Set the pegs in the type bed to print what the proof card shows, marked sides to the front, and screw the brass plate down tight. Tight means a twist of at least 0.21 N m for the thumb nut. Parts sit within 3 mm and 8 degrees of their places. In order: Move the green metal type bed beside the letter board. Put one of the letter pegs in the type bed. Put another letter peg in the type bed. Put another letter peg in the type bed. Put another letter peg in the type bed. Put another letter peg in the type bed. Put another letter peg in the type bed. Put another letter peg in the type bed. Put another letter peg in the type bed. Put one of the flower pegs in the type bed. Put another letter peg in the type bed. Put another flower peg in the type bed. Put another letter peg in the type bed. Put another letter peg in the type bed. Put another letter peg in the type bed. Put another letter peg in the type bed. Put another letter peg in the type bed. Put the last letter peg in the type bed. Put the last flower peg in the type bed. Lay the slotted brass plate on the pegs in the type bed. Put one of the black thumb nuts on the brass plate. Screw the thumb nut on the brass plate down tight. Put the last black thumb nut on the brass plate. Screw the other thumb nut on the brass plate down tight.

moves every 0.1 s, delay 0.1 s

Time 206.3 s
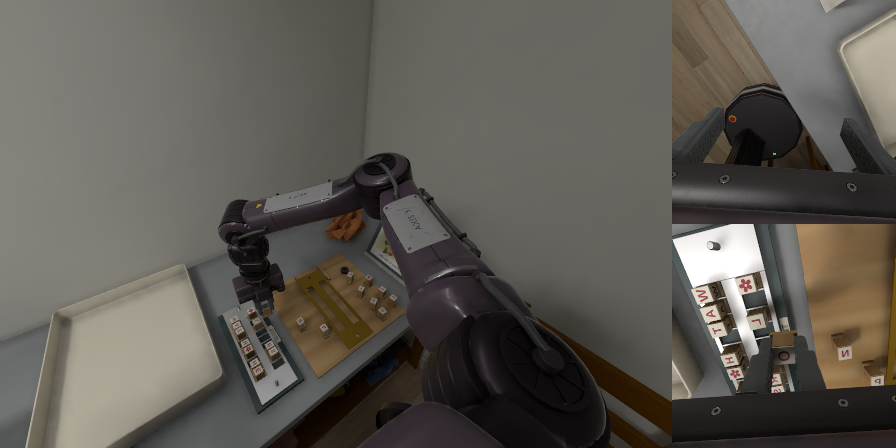C535 R452648352501600500584499554019e519550344 L382598242500600500501500600110e405508172

R492509490500494501500
R498504496
hold
R501499500
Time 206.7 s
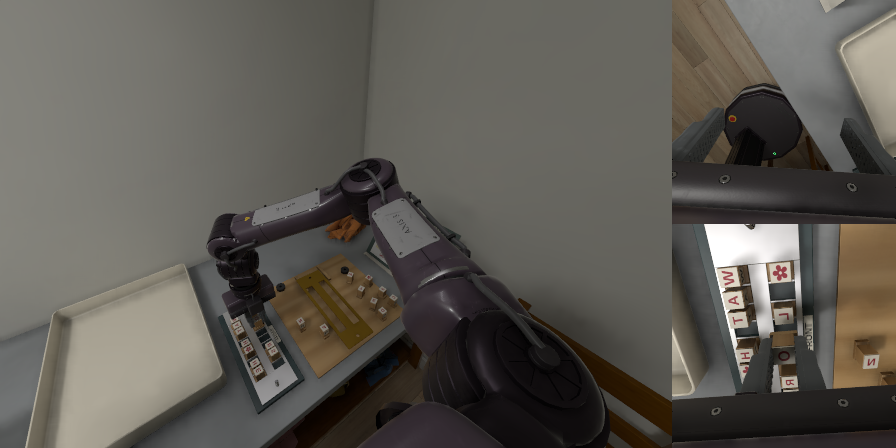C536 R449651349500600500581500559019e517551344 L382598242500600500501500600110e404508172

hold
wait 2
R501499500
R501500501
hold
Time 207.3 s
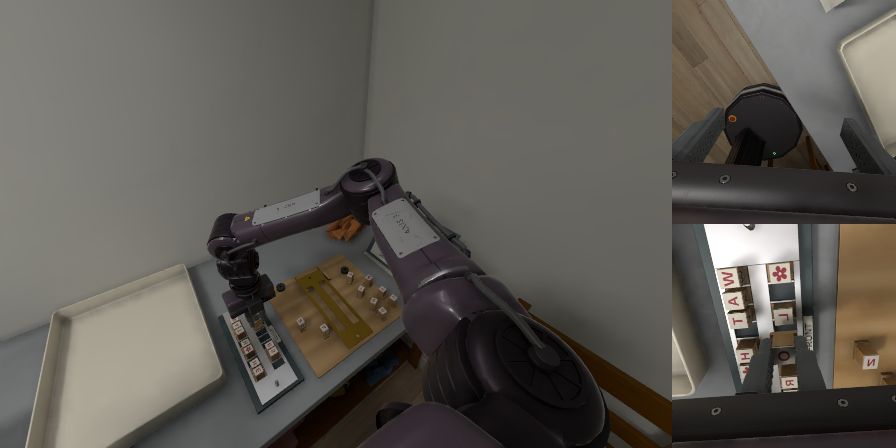C536 R449651349500600500581500559019e517551344 L382598242500600500501500600110e405508172

hold
hold
R502501499
R502505499
R502510499
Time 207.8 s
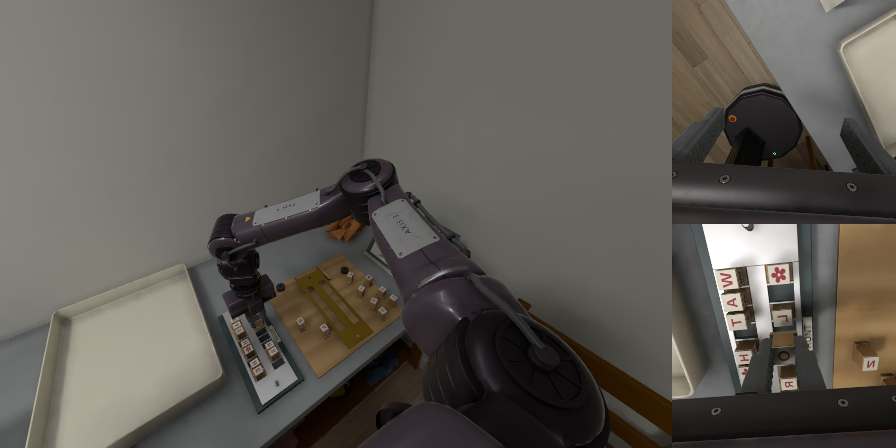C536 R449652349500600500581500559019e517552344 L382598242500600500501500600110e405508172

R501513499
R501513499
R501511499
R501509500
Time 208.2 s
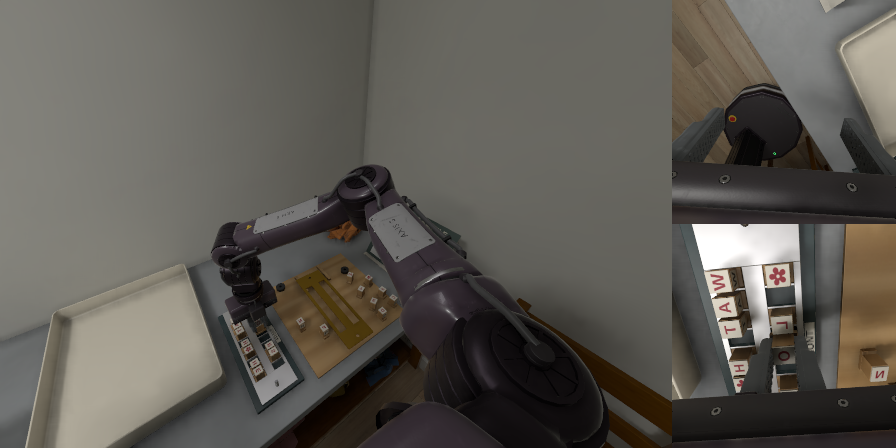C536 R449657349500600500581500559019e516554344 L382598242500600500501500600110e405508172

R501507500
R501505499
R501504499
hold
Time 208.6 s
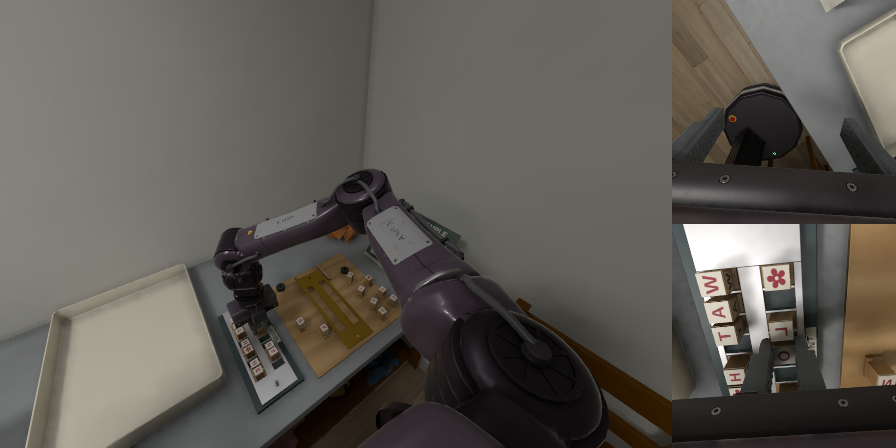C536 R449660349500600501581500559019e515556344 L382598242500600500501500600110e405508172

hold
hold
R501499499500500500511
hold
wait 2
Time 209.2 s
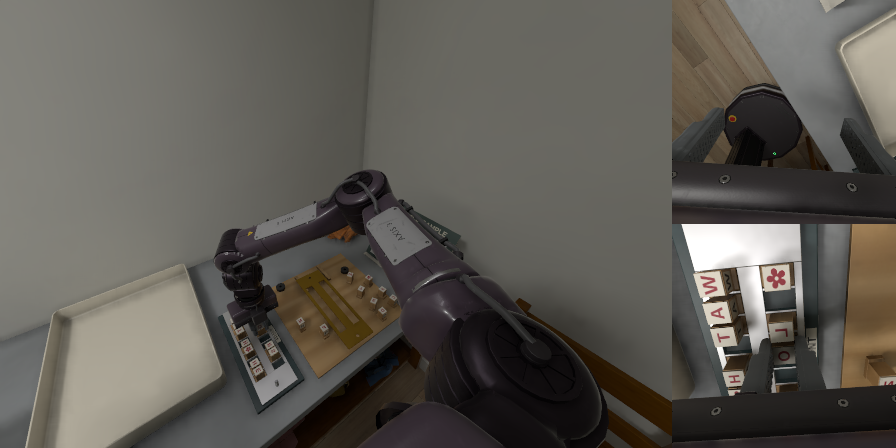C536 R449661349500600500581500559027e515556344 L382598242500600500501500600110e405508172

hold
hold
R501496500
R501489500
R503479501500499500500
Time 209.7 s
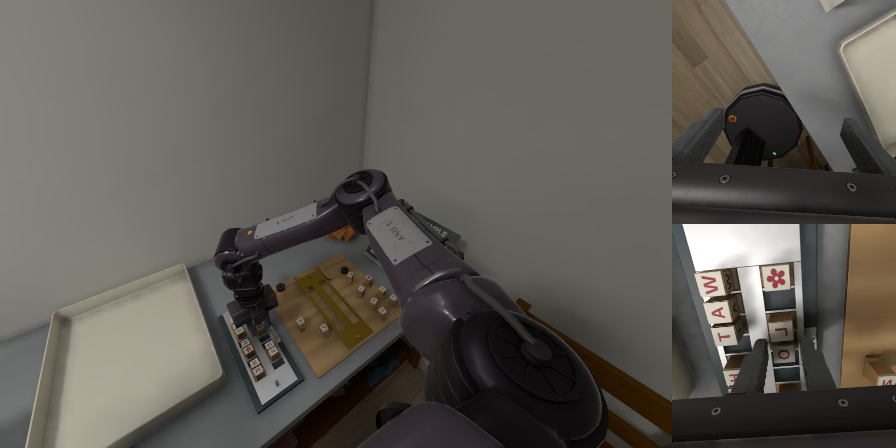C536 R449659349500600500581500559030e516555344 L382598242500600500501500600110e405508172

R508470505500498500500
R518472513500496500500e515484502
R531485522500493500500e523488503
R541495530499490500500
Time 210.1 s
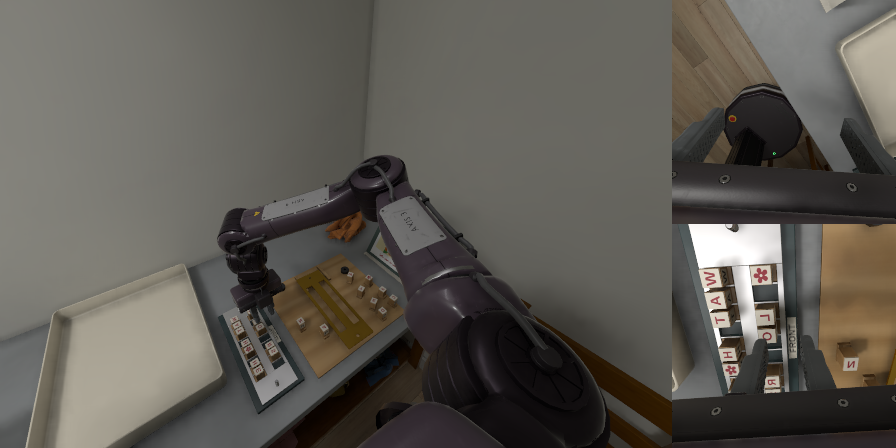C535 R457649355500600501577500564030e525549345 L382598242500600500501500600110e405508172

R547499536499489500500
R550500539500489500500
R551500538500488499500
R550499538500488499500
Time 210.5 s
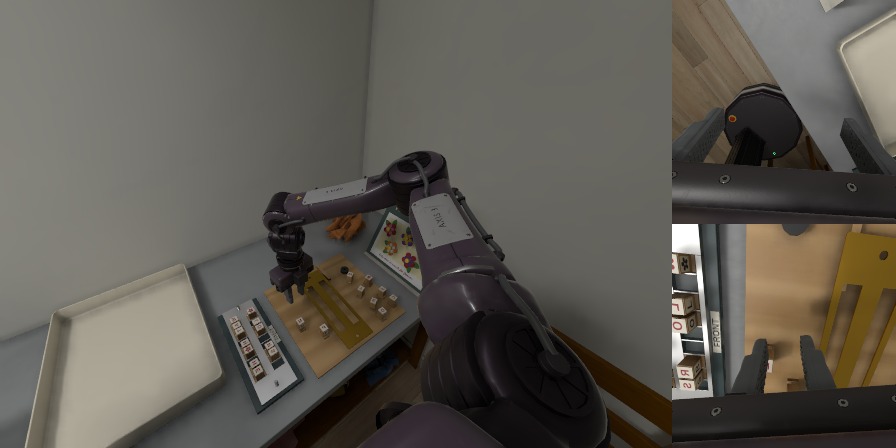C536 R475649369500600500567500575030e537549345 L382598242500600500501500600110e404508172

R550499538501488500500
R550499538501488500500
R550499538500488500500
R546502535500489500500e513509498
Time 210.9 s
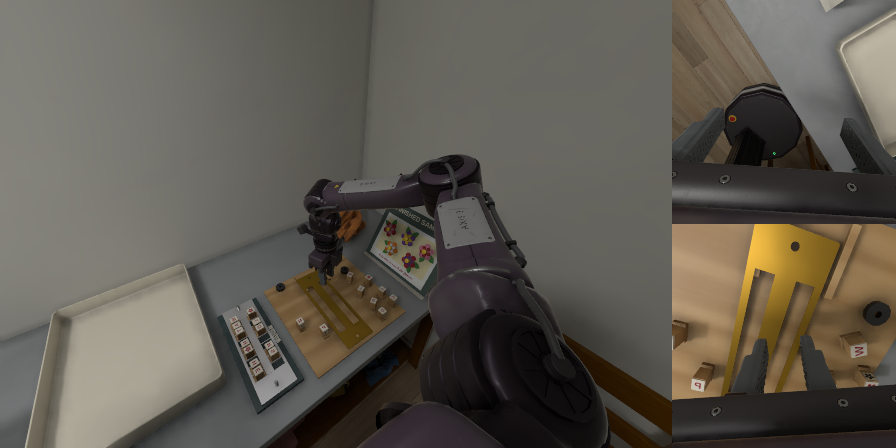C536 R500649388500600500550500587030e552550343 L382598242500600500501500600110e404508172

R539507529500491500500e504513500
R528510520500493499500
R515508511501496499500
R506504504501498500500
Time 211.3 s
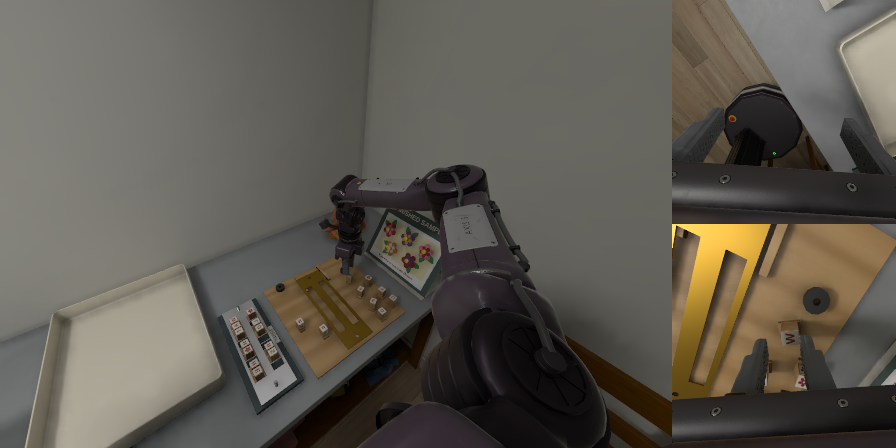C536 R512652398500600499541501591030e554554343 L382598242500600500501500600110e404508172

hold
hold
hold
hold
R500499499
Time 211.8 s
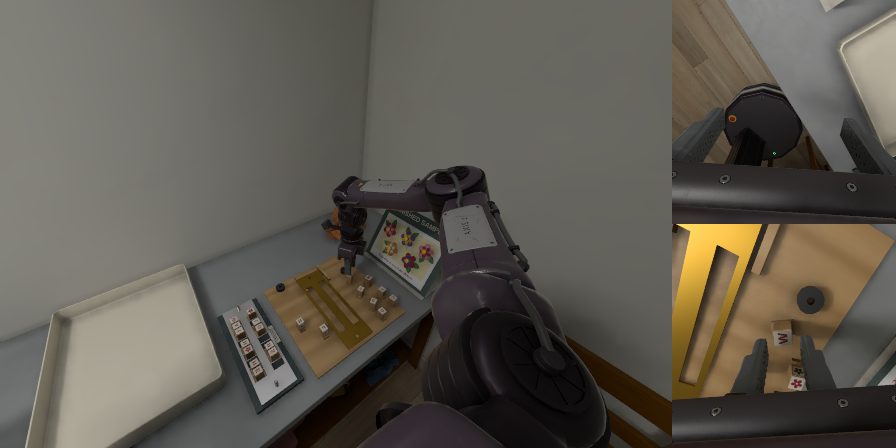C536 R513653399500600500540500592030e554554343 L382598242500600500501500600110e404508172

R500500499
R500503498
R500506497
R500510497
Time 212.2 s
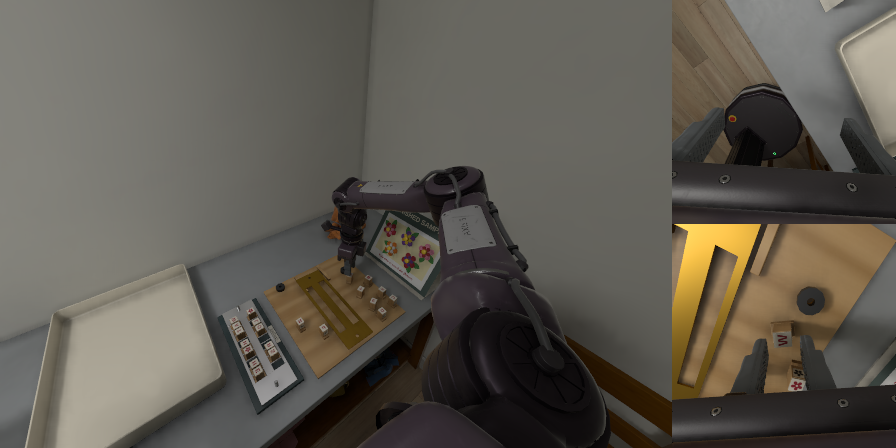C536 R513655398500600500540500592030e553555343 L382598242500600500501500600110e404508172

R500512498
R500513498e495512502
R500512499
R501508499
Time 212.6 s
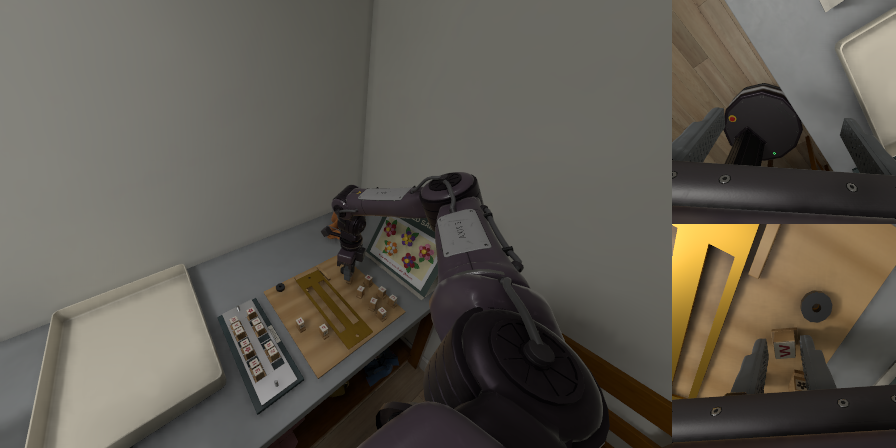C536 R513661398500600500540500592030e552558344 L382598242500600500501500600110e404508172

R500503499
R500501498
hold
hold
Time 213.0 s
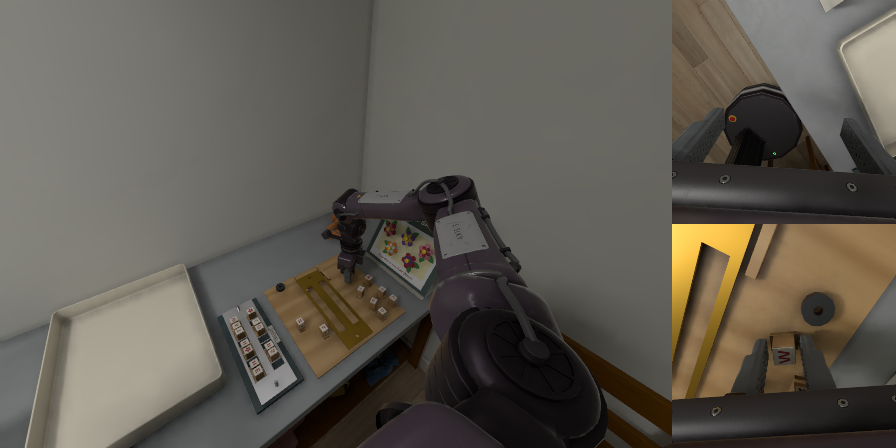C536 R513662398500600500540500592030e552559344 L382598242500600500501500600110e404508172

R501498499500500500470
hold
R500499499
hold
hold
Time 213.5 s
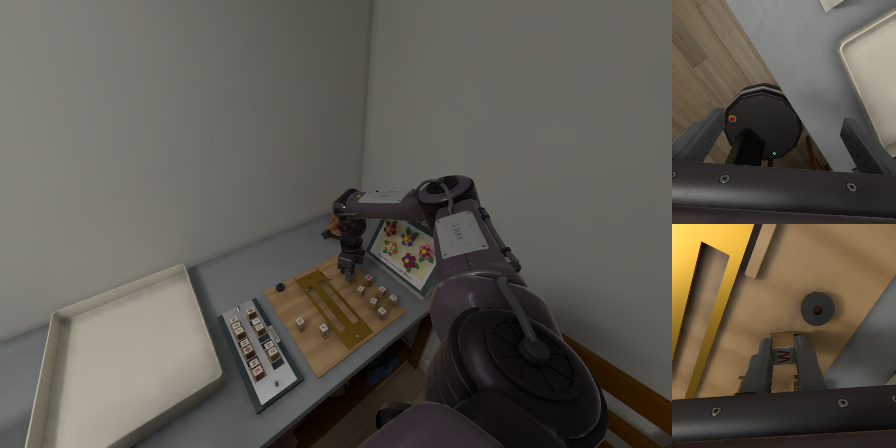C536 R513662398500600500540500592019e552559344 L382598242500600500501500600110e404508172

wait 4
R500499498
R500499497
hold
R500499498
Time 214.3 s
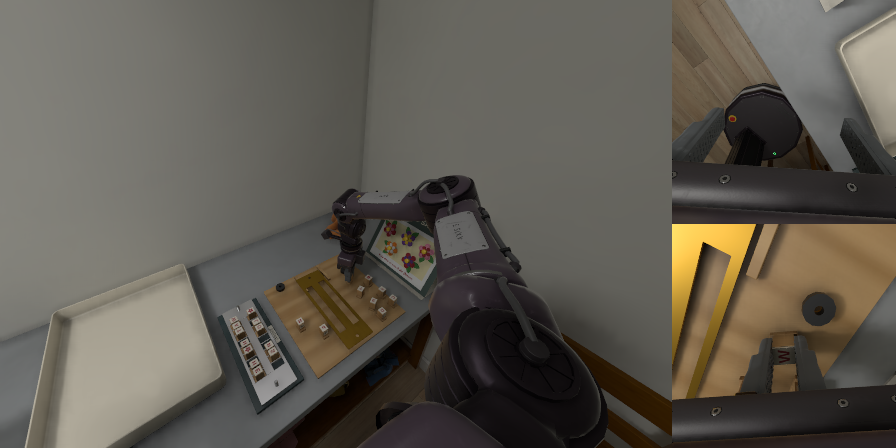C536 R513662398500600500540500592019e552559344 L382598242500600500501500600110e404508172

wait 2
R500493498
R500484498
R499470498
R497460496500501500500
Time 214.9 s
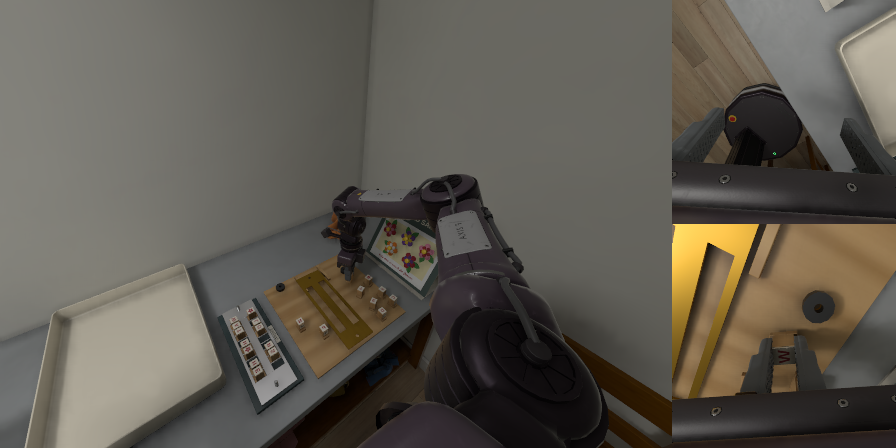C536 R513658398500600500540500592019e555557343 L382598242500600500501500600110e404508172

R490463489500503500500
R481473481500505500500
R470486472500507499500
R462495465500510499500
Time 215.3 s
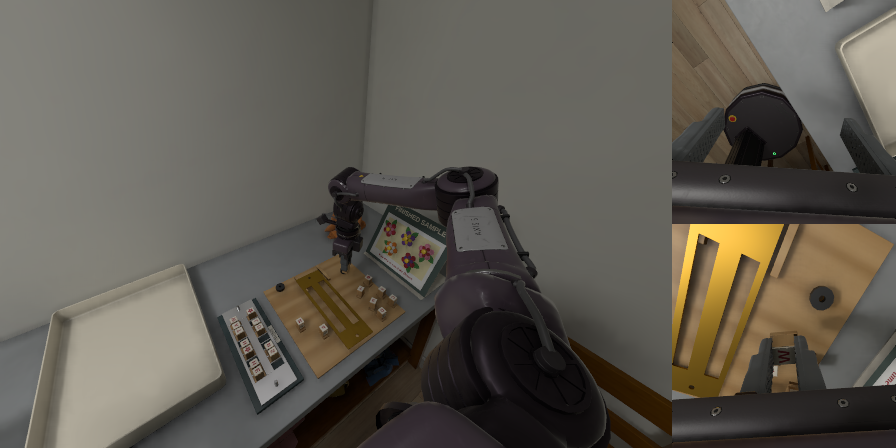C536 R506644392500600500545500589019e556554342 L382598242500600500501500600110e404508172

R457499461500511500500
R456500459500511500500e479497505
R456499459500511500500e476495505
R456498459500511501500e470495505
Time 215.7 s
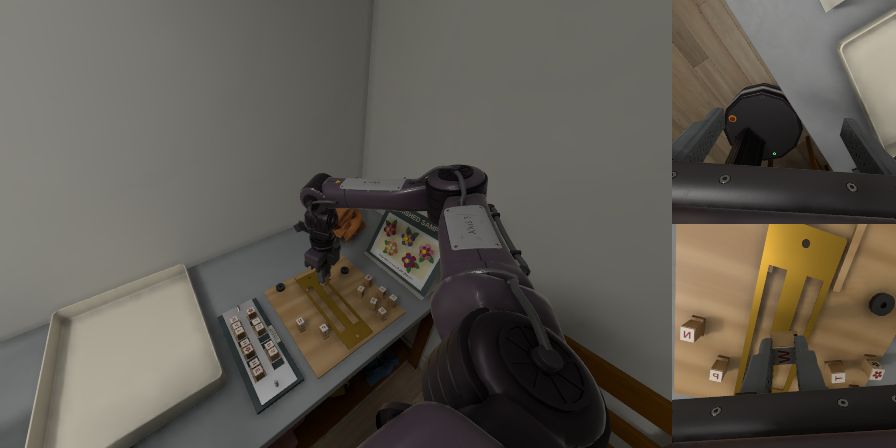C536 R488644376501600501559499581019e549552344 L382598242500600500501500600110e404508172

R456499459500511501500e466494504
R455500460500511500500e462495503
R457501461500511500500e460500501
R458503461499511501500e458495498
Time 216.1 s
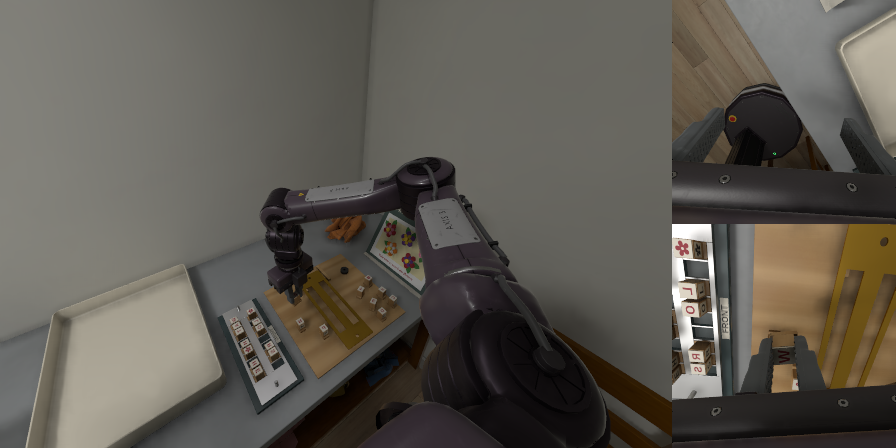C536 R468644359501600501572499570019e534551346 L382598242500600500501500600110e404508172

R464510466500510501500e462498497
R472514474500507500500
R483513483500504500500
R492509492500502501500
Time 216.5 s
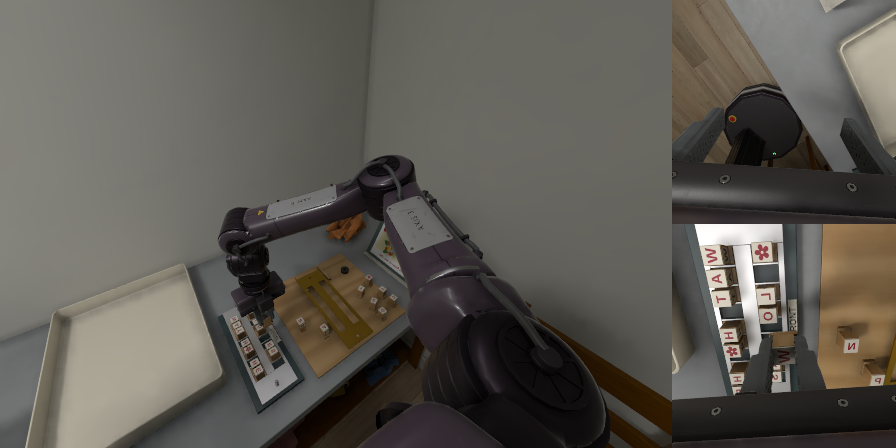C535 R453649346501600500580499560019e521552345 L382598242500600500501500600110e405508172

R498503498500501501500
hold
hold
R501500499
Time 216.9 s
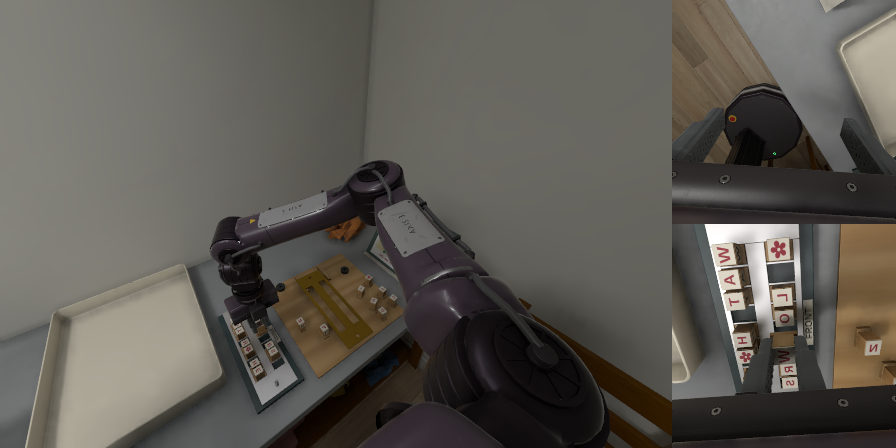C536 R452651345500600500581500559019e520552345 L382598242500600500501500600110e404508172

hold
R502503499
R502506500500501500500
R502510500
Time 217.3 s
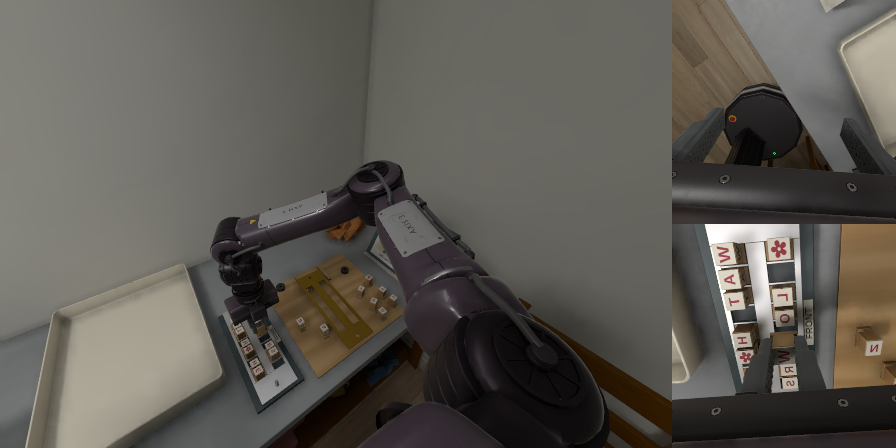C536 R452652345500600500581500559019e520553345 L382598242500600500501500600110e405508172

R502513500
R502513499
R501511499
R500509500
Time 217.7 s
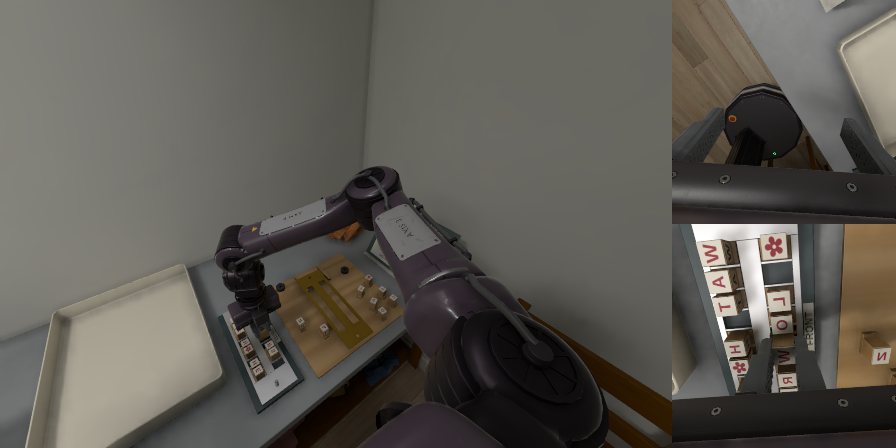C536 R452657345500600500581500558019e519556344 L382598242500600500501500600110e405508172

R501507499
R501505499
R501504499
hold
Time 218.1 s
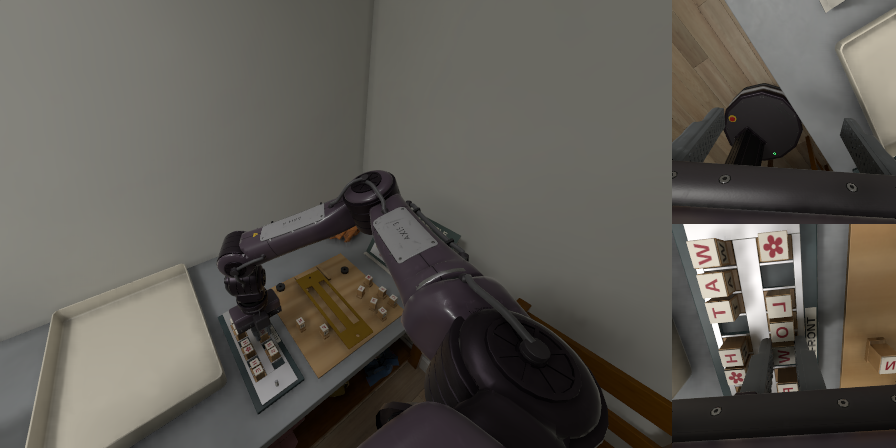C536 R452660345500600500581500558019e519557344 L382598242500600500501500600110e405508172

hold
R501500499500500500511
hold
hold
hold
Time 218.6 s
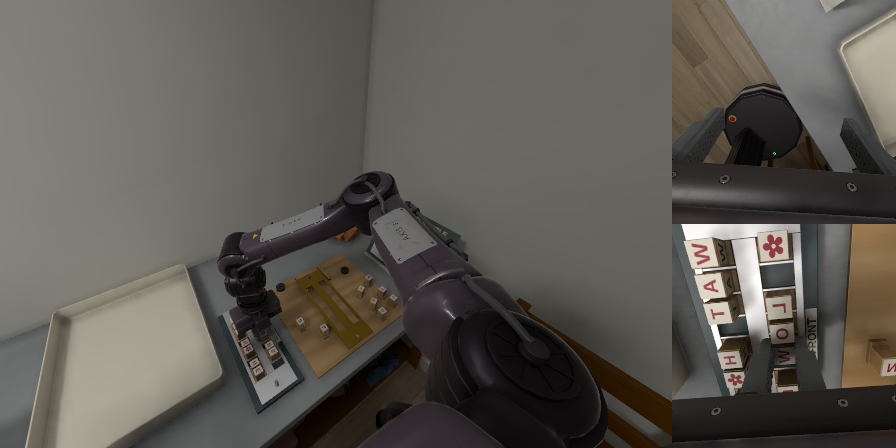C536 R452661345500600500581500558026e518557344 L382598242500600500501500600110e404508172

hold
hold
R501498500
R501492500
R501484500
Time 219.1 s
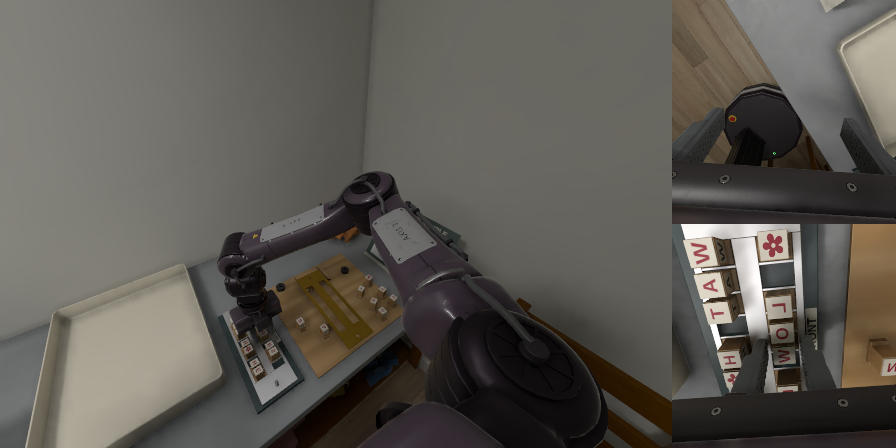C536 R452660345500600500581500558030e518557344 L382598242500600500501500600110e405508172

R504474503500499500500
R511469508500498500500
R521477519500496500500e522486503
R532490528500494500500e525492502
